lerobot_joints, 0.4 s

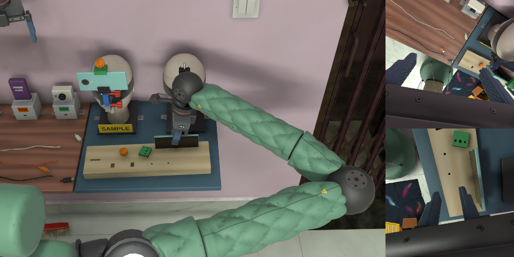R joints -48 91 57 130 -78 87 144, 531 -452 159, 6 20 -98, 97 -23 1, 32. L joints 122 20 -96 83 -61 98 -116, 771 -43 436, 0 0 -100, 0 -100 0, 110. Torso joints 524. Camera -385 -261 1184, 66 -18 -73, -27 -96 -1
{"right_j1.pos": -47.7, "right_j2.pos": 90.5, "right_j3.pos": 57.2, "right_j4.pos": 129.8, "right_j5.pos": -77.6, "right_j6.pos": 86.9, "right_j7.pos": 143.7, "right_grip.pos": 29, "left_j1.pos": 121.7, "left_j2.pos": 19.7, "left_j3.pos": -96.5, "left_j4.pos": 83.3, "left_j5.pos": -61.1, "left_j6.pos": 97.7, "left_j7.pos": -116.1, "left_grip.pos": 100, "t1.pos": 524.1}

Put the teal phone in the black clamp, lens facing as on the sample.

{"right_j1.pos": -47.1, "right_j2.pos": 106.7, "right_j3.pos": 49.5, "right_j4.pos": 126.3, "right_j5.pos": -83.2, "right_j6.pos": 89.2, "right_j7.pos": 151.5, "right_grip.pos": 29, "left_j1.pos": 121.7, "left_j2.pos": 19.7, "left_j3.pos": -96.5, "left_j4.pos": 83.6, "left_j5.pos": -61.1, "left_j6.pos": 97.6, "left_j7.pos": -115.8, "left_grip.pos": 100, "t1.pos": 525.6}
